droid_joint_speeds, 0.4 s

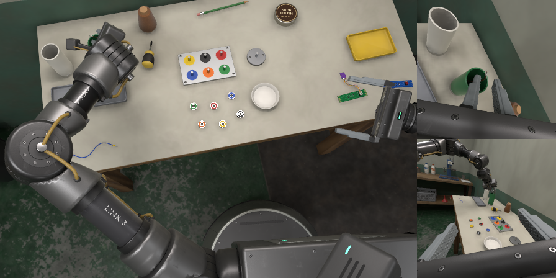R joints 51 55 -32 142 -36 -1 -110, 422 -104 228, 29 95 -7, 88 -24 42, 110. L joints -53 134 45 95 -57 -27 -162, 683 497 142, 68 40 -62, 72 -53 44, 22. Torso joints 564. Camera 168 237 974, 25 -2 -97, -6 -100 1

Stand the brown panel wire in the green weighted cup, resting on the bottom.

[0.00, 0.00, 0.00, 0.00, 0.00, 0.00, 0.00, 0.00, 0.12, 0.00, 0.00, 0.09, -0.11, 0.04, 0.07, 0.80, 0.000]
